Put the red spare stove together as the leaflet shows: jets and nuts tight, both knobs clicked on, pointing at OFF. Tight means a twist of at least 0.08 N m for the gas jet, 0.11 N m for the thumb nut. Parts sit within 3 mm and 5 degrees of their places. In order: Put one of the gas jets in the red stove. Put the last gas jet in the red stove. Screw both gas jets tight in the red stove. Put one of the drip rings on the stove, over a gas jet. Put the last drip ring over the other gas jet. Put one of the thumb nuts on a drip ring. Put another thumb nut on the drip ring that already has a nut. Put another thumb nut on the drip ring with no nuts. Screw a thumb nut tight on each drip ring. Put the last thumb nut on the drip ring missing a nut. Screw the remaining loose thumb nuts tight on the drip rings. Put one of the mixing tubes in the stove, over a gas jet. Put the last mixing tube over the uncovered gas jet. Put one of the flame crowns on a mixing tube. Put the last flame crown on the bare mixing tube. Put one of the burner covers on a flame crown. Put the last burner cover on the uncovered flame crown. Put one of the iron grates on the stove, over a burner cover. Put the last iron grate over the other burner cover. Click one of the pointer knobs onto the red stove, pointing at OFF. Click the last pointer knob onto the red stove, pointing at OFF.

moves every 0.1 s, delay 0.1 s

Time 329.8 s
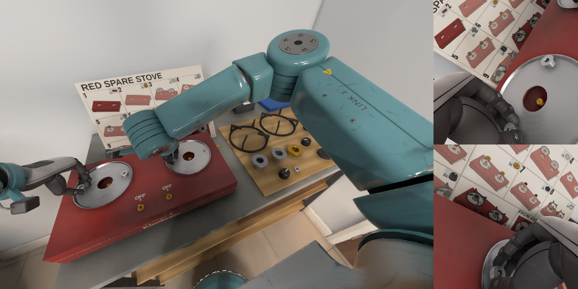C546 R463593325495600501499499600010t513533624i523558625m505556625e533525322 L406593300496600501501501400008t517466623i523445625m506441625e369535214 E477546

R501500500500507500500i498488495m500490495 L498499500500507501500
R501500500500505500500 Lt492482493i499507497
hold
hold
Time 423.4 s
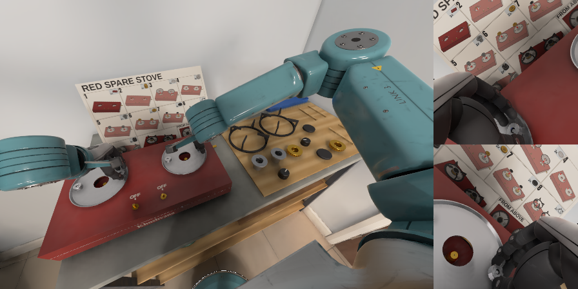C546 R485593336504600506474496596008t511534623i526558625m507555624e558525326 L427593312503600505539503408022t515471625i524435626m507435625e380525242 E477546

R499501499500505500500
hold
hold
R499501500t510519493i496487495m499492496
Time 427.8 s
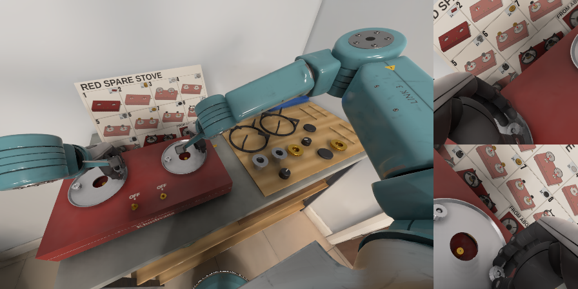C546 R485592336503600505456497590009t511533623i523557625m506557625e564525325 L427591312503600505539503408022t515471625i524435626m507435625e380525241 E477546

hold
R501501500500503500500
R501501500500506500500
R501501500500507500500
R501501500500507500500
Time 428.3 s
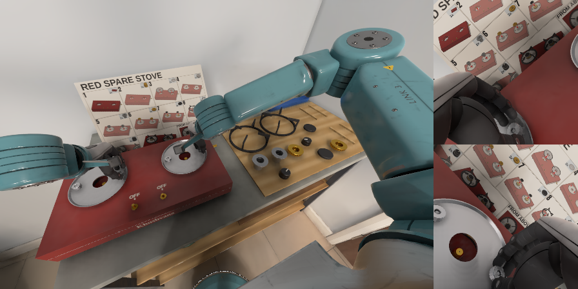C546 R485592335503600505459496591009t511533623i523557625m506557625e563525325 L427591312503600505539503408022t515471625i524435626m507435625e380525241 E477546

R501501500500508500500t511526489m499487493e492497500
R501501500500508500500
R501501500500508499500
R501502500500507499500
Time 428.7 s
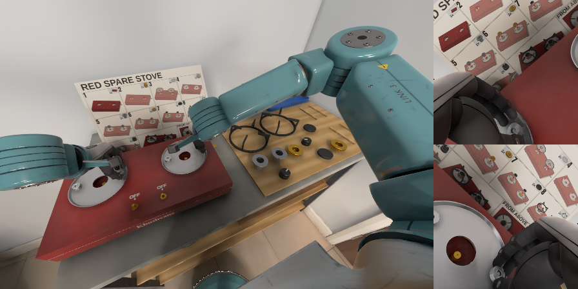C546 R485592335503600505468496595009t510533623i523557625m506558625e560524325 L427592312503600505539503408022t515471625i524435626m507435625e380525241 E477546

R502502501500505500500t513526489
hold
hold
R502502501500504499500
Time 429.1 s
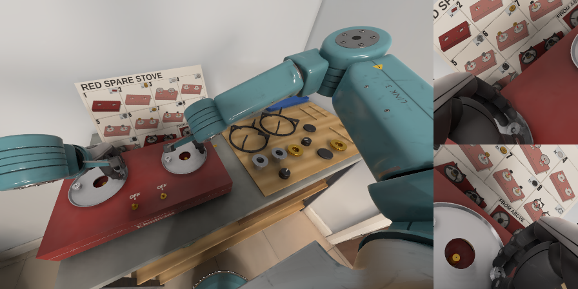C546 R485592335503600505474496596010t514533624i523557625m506558625e558524326 L427592312503600505539503408022t515471625i524435626m507435625e380525242 E477546

R502501501500506499500
R502501501500507499500t506526490
R503502501500508500500
R503502501500508500500
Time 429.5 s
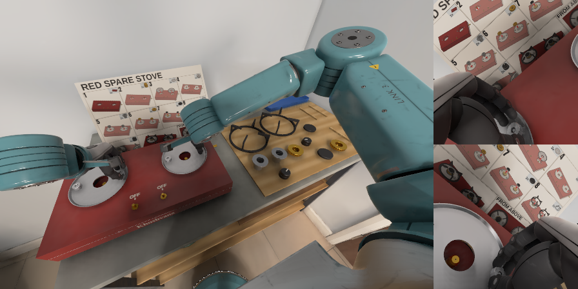C546 R485592335504600506480495598010t516533624i523556625m506558625e556524326 L427592312503600505539503408022t515471625i524435626m507435625e380525242 E477546

R503502500500508500500
hold
hold
hold
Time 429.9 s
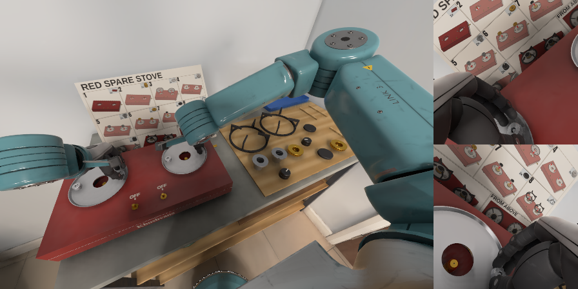C546 R484592335504600506488495599010t515533624i523556625m506559625e554525326 L427592312503600505539503408022t515471625i524435626m507435625e380525242 E477546

R503502501500504499500
R503502501500507499500
R503502500500508500500t507526489i498489495
R504502500500508500500
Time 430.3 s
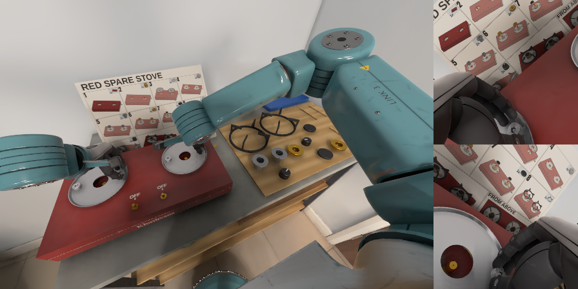C546 R484592335504600506493494600010t514533624i523556625m506559625e553525326 L427592312503600505539503408022t515471625i524435626m507435625e380525242 E477546

hold
hold
R504502501499504500500
R503502501500506500500
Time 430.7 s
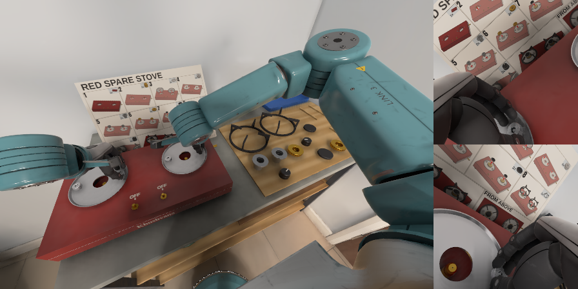C546 R484592335504600506498494600009t513533624i524555625m506559625e551525326 L427592312503600505539503408022t515471625i524435626m507435625e380525242 E477546

R503502500500507499500e493498499
R504502500500506499500
hold
hold
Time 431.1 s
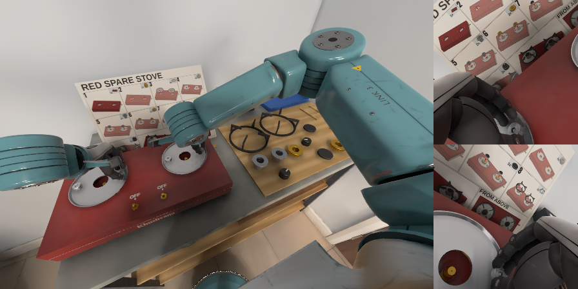C546 R484592335505600506506494600009t512533623i524555624m506559625e549525325 L427592312503600505539503408022t515471625i524435626m507435625e380525242 E477546

R504500501499502500500t508520493i498492497m499489495
R504499500t503507498i499497499m500496499
R503498500t500499500i499500500m500501500
R503497501t500499500i500501500m500501500
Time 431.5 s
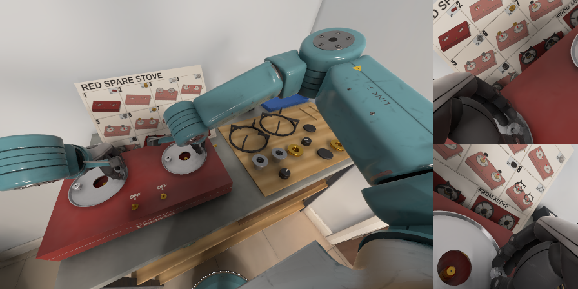C546 R485592335505600505507495600011t513533624i524557625m506559625e549525325 L427592312503600505539503408022t515471625i524435626m507435625e380525241 E477546

R503496501t500498500i499501500m500502500
R502496500t500498500i499501499m500502500
Rt500497500i499502499m500504500
R500499500t500498500
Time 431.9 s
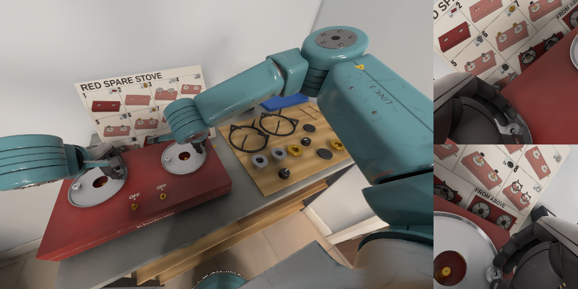C546 R485591335505600505507495600016t512530624i524559625m506562625e549524325 L427592312503600505539503408022t515471625i524435626m507435625e380525242 E477546

hold
Rt501500500i500503500
Rt502500501
R499500500501500499500i500503501
R498500499502500496500
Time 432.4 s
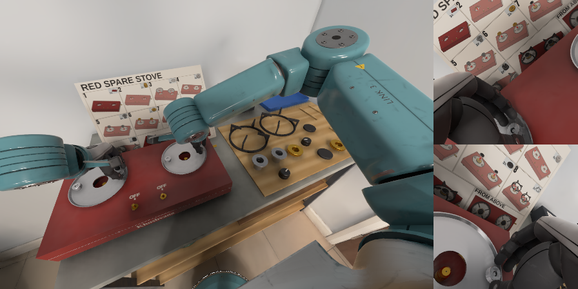C546 R485591335505600505507495600020t513529624i523563625m506564625e549524325 L427592312503600505539503408022t515471625i524435626m507435625e380525242 E477546

R497499499501488496500t501500500
R498497500498467497500e528493500
R501496500496451498500
R501497500495446498500
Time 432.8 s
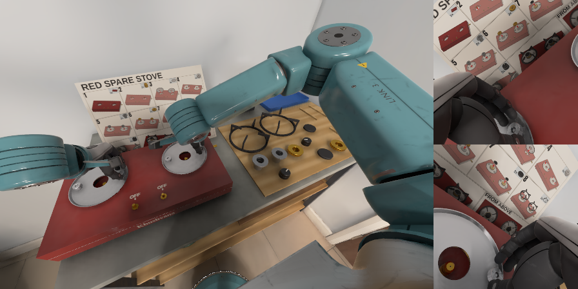C546 R485590335509599507486494599021t514529624i524565626m506564625e552523325 L427592312503600505539503408022t515471625i524435626m507435625e380525242 E477546

R500499500495447498500e548503495
R500500500495450499500
R501500500495453499500e528499494
R501501501496457499500
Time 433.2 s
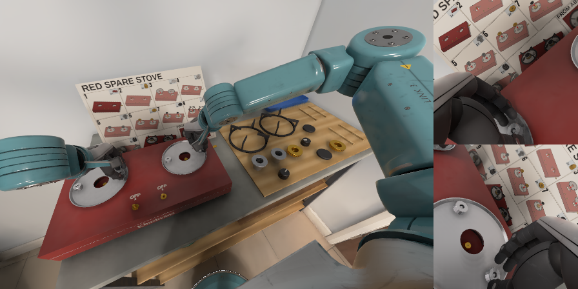C546 R484591336507600506422502563021t515528624i524565626m506564625e571524324 L427593312503600505540503408022t515471625i524435626m507435625e380525242 E477546

R499499502496460500500
R499498501496461500500
R499499501496460499500e496526506
R499500501496459499500e488532508
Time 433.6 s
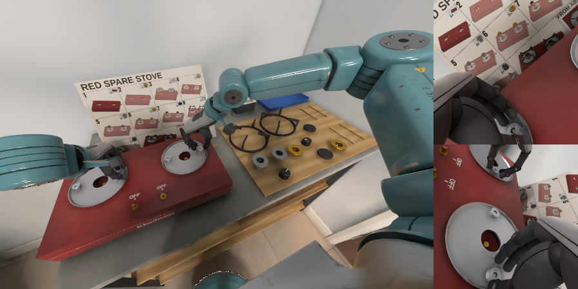C546 R485589335506600504401506508021t515528624i524565626m506564625e576526323 L427592312503600505539503408022t515471625i524435626m507435625e380525242 E477546

R500501500496455498500
R500500500496450498500
R499500500496446498500
R499501500495444498500e445508503
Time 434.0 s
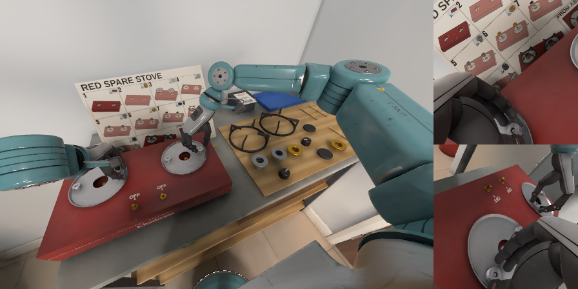C546 R485590335507600502416507446021t515528624i524565626m506564625e567537327 L427592312503600505539503408022t515471625i524435626m507435625e380525242 E477546

R500502500495444498500
R500502500496445497500e438499494
R499504500497447497500
R499505500497451497500
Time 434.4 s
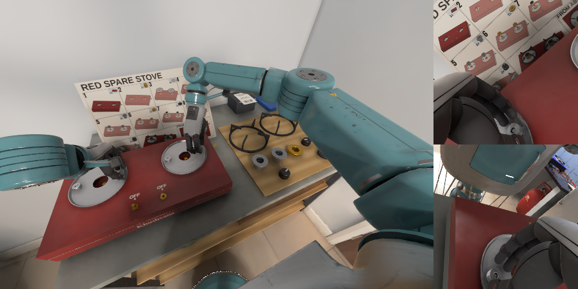C546 R485590335507600500480501402021t515528624i524565626m506564625e543540327 L427592312503600505539503408022t515471625i524435626m507435625e380525242 E477546

R500505500498459497500e458495487
R501503501499476498500e476491491
R501500501501491499500
hold
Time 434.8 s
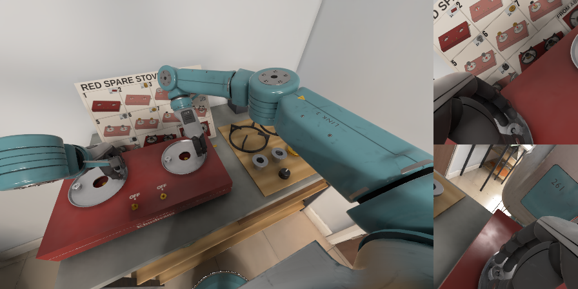C546 R485592335509600500535496406021t515528624i524565626m506564625e527539322 L427592312503600505539503408022t515471625i524435626m507435625e380525242 E477546

R500500501501500499500
hold
hold
R500502499499500502500t501502500i500498500m500499500
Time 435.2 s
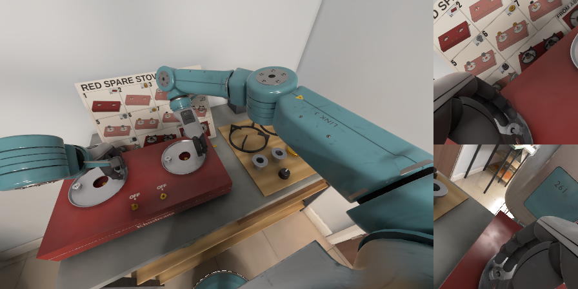C546 R485592335510600500536497407021t515528624i524565626m506564625e526539322 L427592312503600505539503408022t515471625i524435626m507435625e380525242 E477546

R499503499499500504500t501505500i500494500m500495500
R500503499499500503500t500505500
R500501500t500500499i500494500m501495500
Rt500499500i500499500m501495500
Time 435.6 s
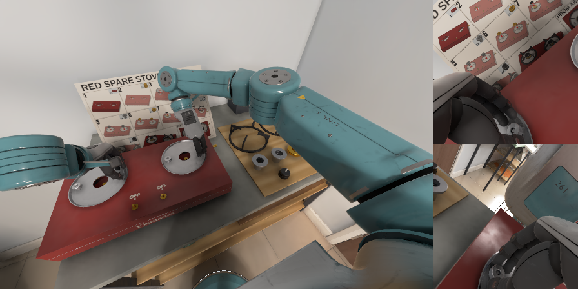C546 R484593335507600499536497407015t515530625i524560626m506561625e528539322 L427592312503600505539503408022t515471625i524435626m507435625e380525242 E477546

R500501500500501500500m500495500
R500501500500504501500t500506499i499495499m500498499
R500500500500506501500t501517495i498490497m499495497
R500500500500508500500t503526490i498486494m499491494
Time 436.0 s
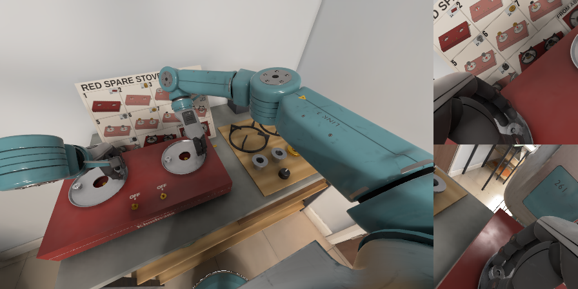C546 R484593335506600499534497406014t515529625i524559626m507557626e529539323 L427592312503600505539503408022t515471625i524435626m507435625e380525242 E477546

R500500500500508500500t503524491i498487495
R499500500501508500500t503524491i497486495m499491496
R499500500501508500500t503525491m500491496
R500500499500508500500i497485494m500491496
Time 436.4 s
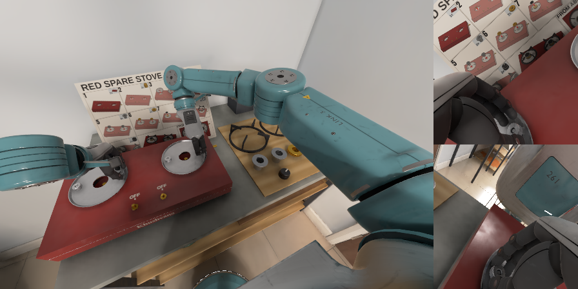C546 R484593335506600499523498403009t515532624i524558626m506556624e531540323 L427592312503600505539503408022t515471625i524435626m507435625e380525242 E477546

R499500500500509501500t505527489i497483493m500489495
R499500500500509501500t505529488
R500500500500508500500t505526490i495486494m499490495
Rt505522492i495488495m499492496
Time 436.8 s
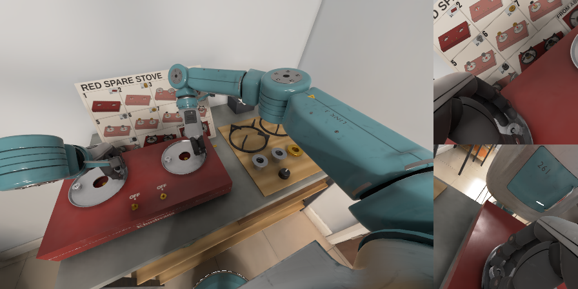C546 R484593335505600499511498401008t514533624i526556625m507556625e534540325 L427592312503600505539503408022t515471625i524435626m507435625e380525242 E477546

Rt506520493i496489496
Rt507523492i496487495m499491496
Rt507526490i496486494m499489495
Rt507529488i496484493m499488494
R499500500501502500500
R499500500501505500500t508529488
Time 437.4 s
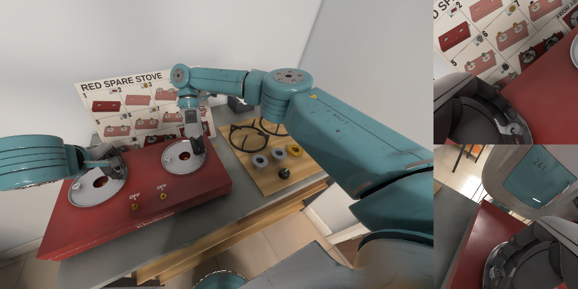C546 R484593335505600498508498400009t513533624i525557626m507556625e535540325 L427592312503600505539503408022t515471625i524435626m507435625e380525242 E477546

R500500500500507501500
R500500500500508501500e508497503
R500500500501508500500
R500500500501507500500
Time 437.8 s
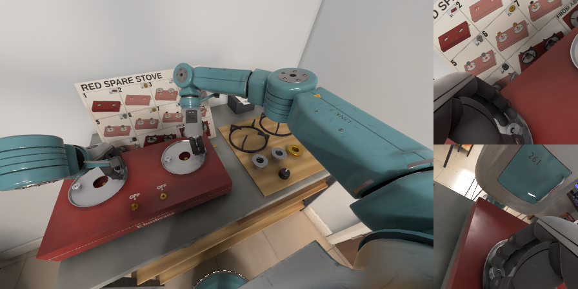C546 R484593335504600498499498400009t513533624i526556625m507556625e538540325 L427592312503600505539503408022t515471625i524435626m507435625e380525242 E477546

R500500500500507500500t510529488i494484493
R499500500500507500500
R499500500500506500500
hold
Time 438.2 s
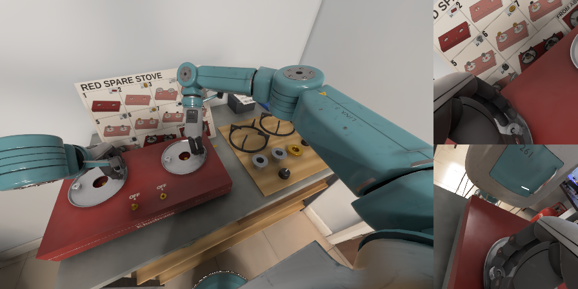C546 R484593335505600499489499401009t512533624i525557626m508556625e541539326 L427592312503600505539503408022t515471625i524435626m507435625e380525241 E477546

Rt512529488
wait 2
R501499500t506516495i498491497m499495497
Rt499500500i500499500m500501500
R502498500t499499500i500501500m500502501
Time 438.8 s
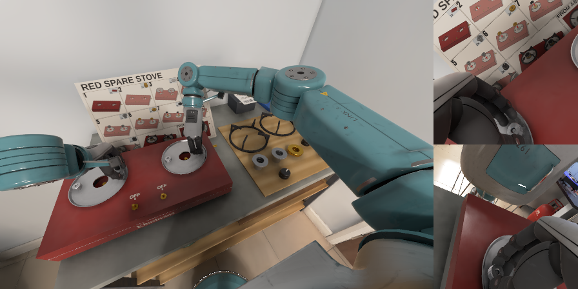C546 R484593335504600499487499401009t514532624i524558626m507554624e541539326 L427592312503600505539503408022t515471625i524435626m507435625e380525241 E477546

R501497500t500499500i500501500m500502501
R501497501t501499500i500502500m500502500
Rt501498499i500502499m501503499
R500499500t502495500i499506499m500507499
